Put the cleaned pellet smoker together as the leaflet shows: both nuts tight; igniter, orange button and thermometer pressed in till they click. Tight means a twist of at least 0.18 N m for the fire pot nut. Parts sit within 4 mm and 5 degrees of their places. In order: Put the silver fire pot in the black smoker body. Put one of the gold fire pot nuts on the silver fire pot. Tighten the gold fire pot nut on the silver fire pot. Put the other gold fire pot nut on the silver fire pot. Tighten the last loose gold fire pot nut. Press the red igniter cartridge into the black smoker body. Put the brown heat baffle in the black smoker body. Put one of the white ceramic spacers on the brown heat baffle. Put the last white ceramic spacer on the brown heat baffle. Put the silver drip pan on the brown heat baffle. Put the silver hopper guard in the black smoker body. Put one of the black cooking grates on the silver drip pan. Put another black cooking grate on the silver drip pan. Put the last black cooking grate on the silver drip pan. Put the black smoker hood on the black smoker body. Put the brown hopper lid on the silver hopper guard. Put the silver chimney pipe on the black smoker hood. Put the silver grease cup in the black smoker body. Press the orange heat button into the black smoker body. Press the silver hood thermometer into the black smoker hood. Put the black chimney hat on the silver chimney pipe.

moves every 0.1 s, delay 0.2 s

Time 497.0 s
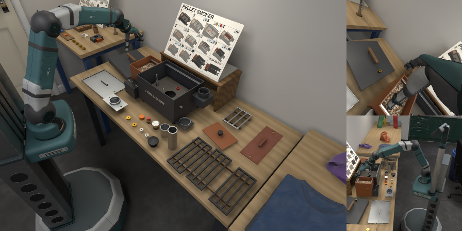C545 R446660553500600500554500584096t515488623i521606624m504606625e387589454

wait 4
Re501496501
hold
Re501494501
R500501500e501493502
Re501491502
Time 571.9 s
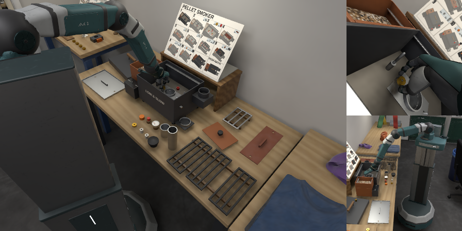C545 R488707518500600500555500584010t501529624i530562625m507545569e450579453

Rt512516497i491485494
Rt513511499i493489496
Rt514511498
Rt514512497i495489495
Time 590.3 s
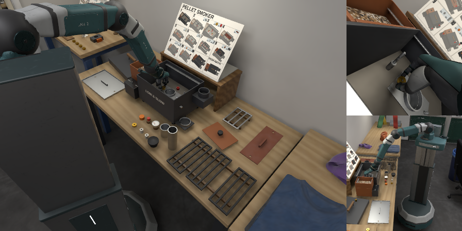C545 R488707518500600500555500583011t515529625i515564625m506545564e450580453

Rt486505500i514495500m500500502
Rt487508500i512493500
Rt495509500i505492500m500500502
Rt505513499i497488498
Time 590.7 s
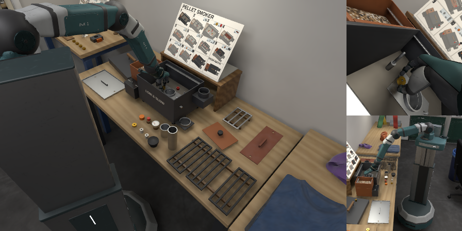C545 R488707518500600500555500583012t504528625i527565625m506545567e450580453

Rt512516498i492484495
Rt516512499i493488496
Rm500500501
Rt515511498
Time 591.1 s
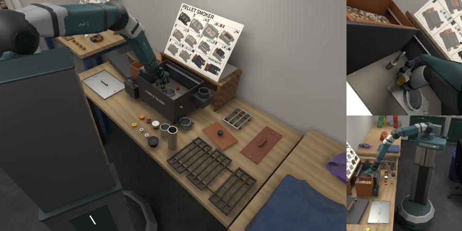C545 R488707517500600500555500583002t501535625i528557625m506545568e450580453

Rt514513497i494489495
Rt514514496
Rt514515495i493488494
Rt514517494
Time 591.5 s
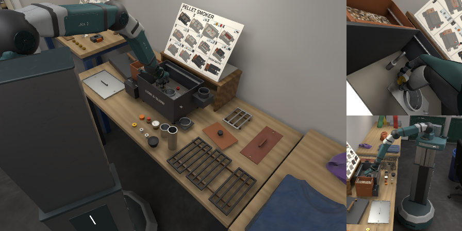C545 R488707518500600500555500584005t505532625i525559625m506545569e450580453

Rt514517494i495487495
Rt514518494
Rt510500500i496503500
Rt510498500i498505500
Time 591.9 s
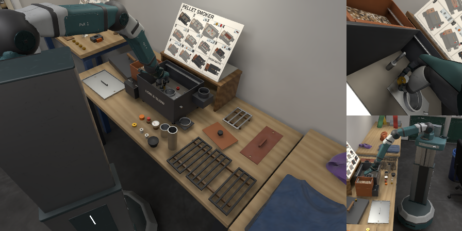C545 R488707518500600500555500584008t507530624i519561625m506545569e450580453

Rt509496500i498507500
Rt502498500i501504500
Rt492499500i507502500
Rt485504500i513497500
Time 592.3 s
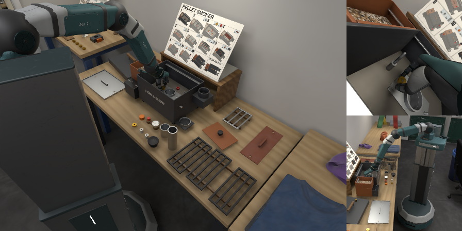C545 R488707518500600500555500584014t516527625i515566625m506545569e449580453

Rt484507500i515493500
Rt490509500i509492500
Rt501511499i500489498
Rt510515498i493485496
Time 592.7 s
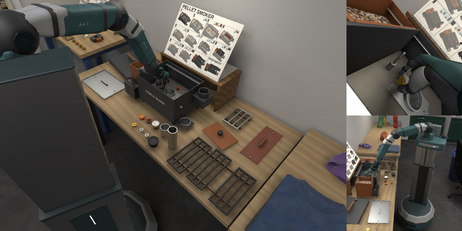C545 R488707518500600500555500583010t501530625i530564625m506545569e450580453

Rt514517498i492484495
Rt515511499i494489496
Ri494490496
Rt515512497i494490495m500500501
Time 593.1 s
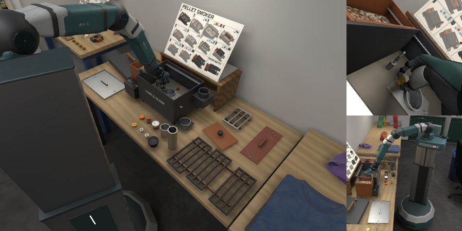C545 R488707517500600500555500583002t502534625i528557625m506545569e450580453

Rt514514496i494490495
Rt514515495i494489494
Rt514516495i494488495
Rt514517494i495487495
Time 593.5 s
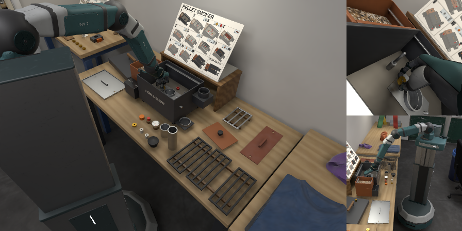C545 R488707518500600500555500584006t506532625i524559625m506545570e450580453

hold
Rt514518494
Rt509499500i497504500
Rt509496500i497507500
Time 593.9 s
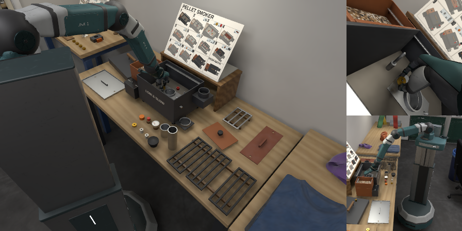C545 R488707518500600500555500584008t507530625i518561625m506545570e450580453

Rt507496500
Rt498498500i504503500
Rt489502500i511499500
Rt485506500i515495500
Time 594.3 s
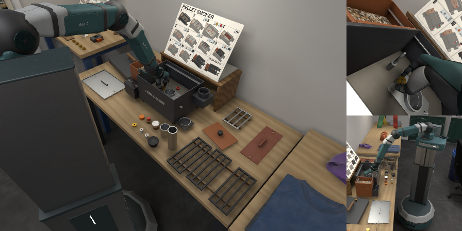C545 R488707518500600500555500584016t515526624i515568625m506545570e450580453

Rt487509500i511493500
Rt496510500i504491499
Rt507514499i496487497
Rt513517498i492484495
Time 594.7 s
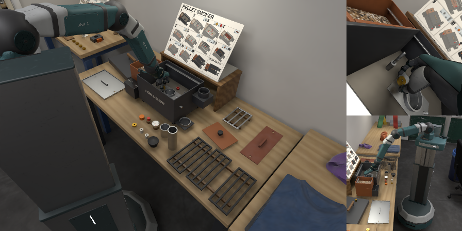C545 R488707518500600500555500583010t501530625i530564625m506545570e450580453

Rt515512499i493489497
Ri494490496
Rt514512498
Rt514513496i495489495
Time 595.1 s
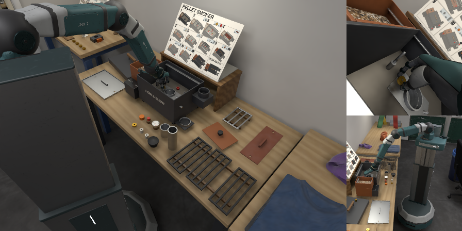C545 R488707517500600500555500583002t502534625i527557625m506545570e450580453

Rt514514495i494489495
Rt514515495i493488495
Rt514517494
Ri496487495
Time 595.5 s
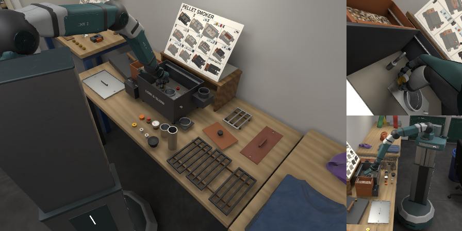C545 R488707518500600500555500584006t506532625i524559625m506545570e450580453

Rt514518494
Rt510500500i497504500
Rt509497500i497506500
Rt509496500i498507500
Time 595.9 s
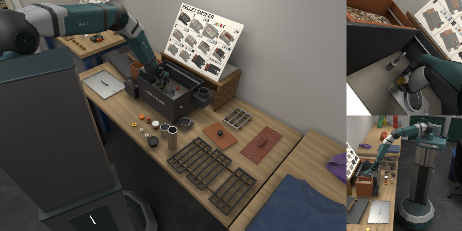C545 R488707518500600500555500584009t507530624i517562625m506545570e449580453

Rt500498500i501504500
Rt491500500i508501500
Rt485504500i514496500
Rt485508500i514493500
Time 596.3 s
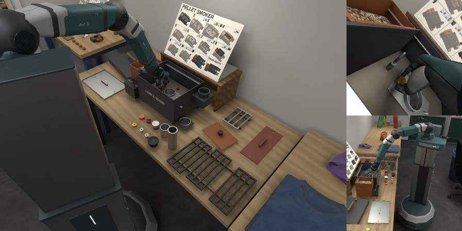C545 R488707518500600500555500584016t516526625i515568625m506545570e450580453

Rt492509500i507491499
Rt503513499i499488498
Rt511516498i493485496
Rt513517497i492485495
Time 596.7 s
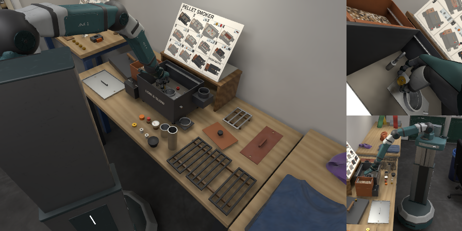C545 R488707518500600500555500583006t499532625i530561625m506545570e450580453

Rt515511499i494490496
Rt515511498i494490496
Rt515512497i494490495
Rt514514496
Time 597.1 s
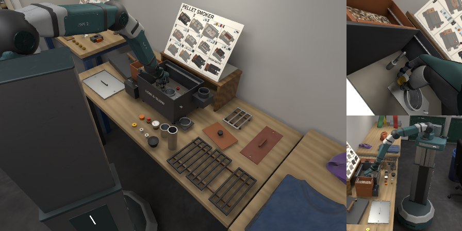C545 R488707517500600500555500584003t503534625i527557625m506545570e450580453

Rt514515495i494488494
Rt515516495i495488495
Rt514517494i495487495
hold
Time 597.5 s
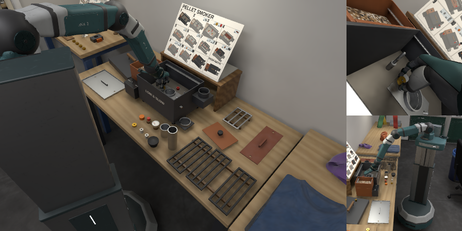C545 R488707518500600500555500584007t506531625i522560625m506545570e450580453

Rt514519494
Rt509498500i498505500
Rt509496500i498507500
Rt506496500i499507500
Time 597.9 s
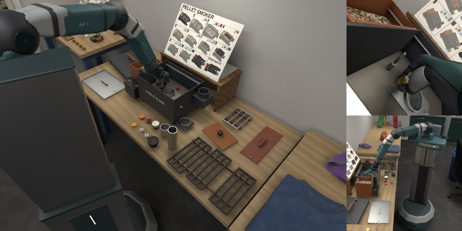C545 R488707518500600500555500584009t507529624i516562625m506545570e449580453

Rt496499500i506503500
Rt488503500i512498500
Rt485507500i515493500
Rt488509500i510492500
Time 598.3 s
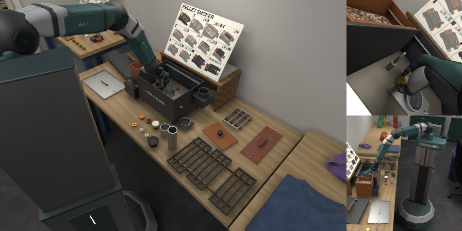C545 R488707518500600500555500584016t513526625i518569625m506545570e450580453

Rt498511500i502490499
Rt508514499i494486497
Rt514517498i492484495
Rt515511499i494489496
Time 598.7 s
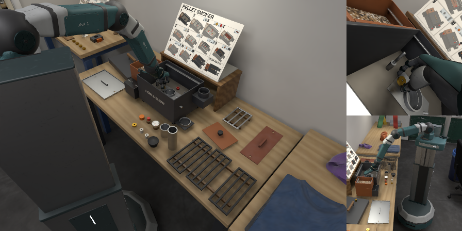C545 R488707518500600500555500583004t499534625i530559625m506545570e450580453

Rt515511498
Ri494490495
Rt514513496i493490495
Rt514514495
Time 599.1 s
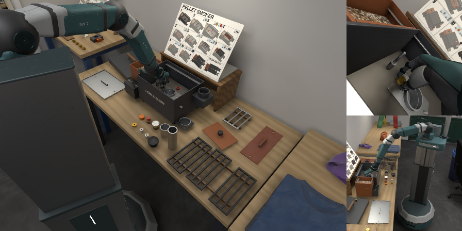C545 R488707517500600500555500584003t504533625i527557625m506545570e450580453

Rt515516495i494488495
Rt514517495
Rt514518495i496486495
Rt514518494i498486495
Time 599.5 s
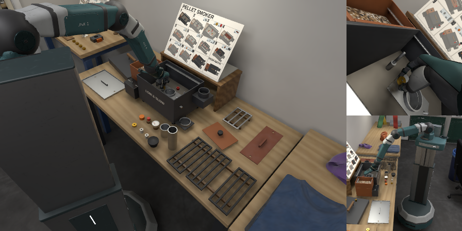C545 R488707518500600500555500584007t507531625i521561625m506545570e450580453

Rt510499500i497504500
Rt510496500i498506500
Rt508496500i498507500
Rt499498500i503504500
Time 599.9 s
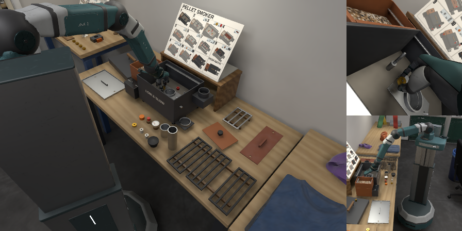C545 R488707518500600500555500584012t510528625i516564625m506545570e449580453

Rt490501500i510500500
Rt484505500i514495500
Rt485508500i513493500
Rt494510499i506491499
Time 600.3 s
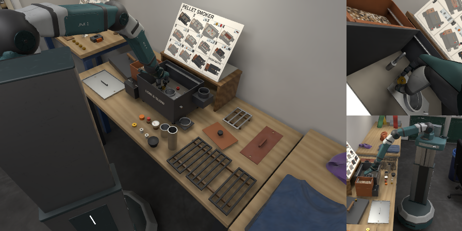C545 R488707518500600500555500583016t513526625i519569625m506545570e450580453

Rt505513499i497488497
Rt512516498i492484495
Rt516512499i493488496
hold
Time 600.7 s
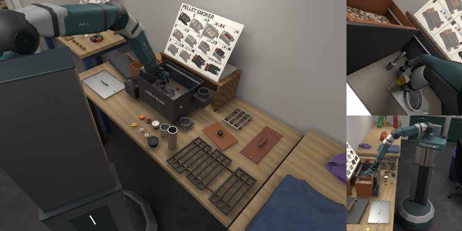C545 R488707517500600500555500583002t501534625i529558624m506545570e450580453

Ri494490496
Rt514513497
Rt514514496i494489495
Rt514515495i494488495
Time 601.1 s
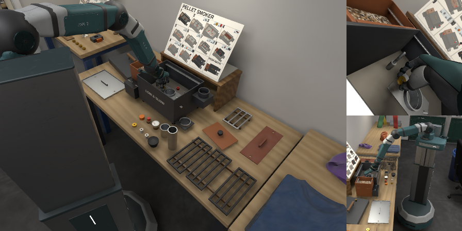C545 R488707517500600500555500584004t504533626i527558625m506545570e450580453

Rt514517494i494488494
Rt514517494i495487495
Rt514518494
Rt510500500i497503500
